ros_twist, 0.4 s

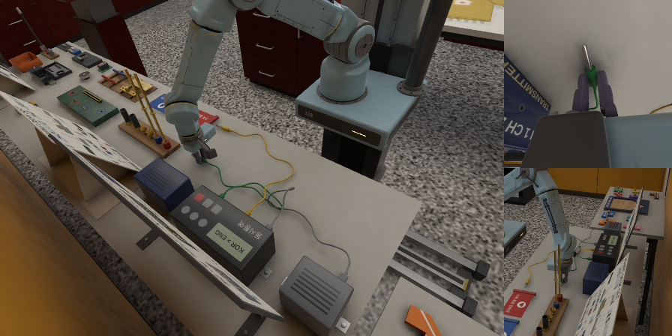R 547 -208 782, -1 0 -100, -100 -9 1, 12. Base. Camera 868 370 1402, -46 -50 -74, -65 76 -11

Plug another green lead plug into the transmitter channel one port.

twist: {linear: {x: 0.002, y: 0.059, z: 0.076}, angular: {x: -0.01, y: -0.01, z: 1.24}}
gripper: {position: 0.000}
cmd_vel: {linear: {x: 0.000, y: 0.000}, angular: {z: 0.000}}
